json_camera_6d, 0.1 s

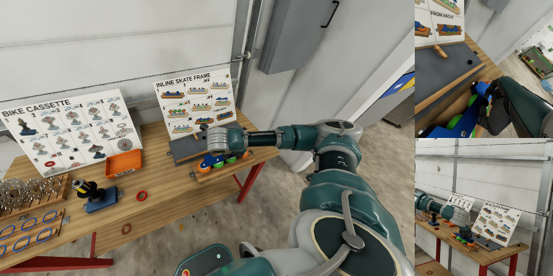R 108 80 637, 0 66 75, 78 -47 41, 7, tips 16 32 106, 18 62 108, 7 45 62, -10 43 56, -22 42 51. Base. Head -23 48. Camera 576, 0 -67 -74
{"arm": {"position": [0.108, 0.080, 0.637], "rotation": [-0.626, -0.584, 0.517, 0.780, -0.471, 0.413], "gripper": 0.007, "thumb": [0.016, 0.032, 0.106], "index": [0.018, 0.062, 0.108], "middle": [0.007, 0.045, 0.062], "ring": [-0.010, 0.043, 0.056], "little": [-0.022, 0.042, 0.051]}, "base": [0.000, 0.000, 0.000], "head": [-0.396, 0.835]}

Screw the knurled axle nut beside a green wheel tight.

{"arm": {"position": [0.109, 0.079, 0.638], "rotation": [-0.903, -0.316, 0.290, 0.429, -0.676, 0.599], "gripper": 0.010, "thumb": [0.016, 0.029, 0.106], "index": [0.017, 0.064, 0.108], "middle": [0.007, 0.045, 0.062], "ring": [-0.010, 0.043, 0.056], "little": [-0.022, 0.042, 0.051]}, "base": [0.000, 0.000, 0.000], "head": [-0.394, 0.835]}
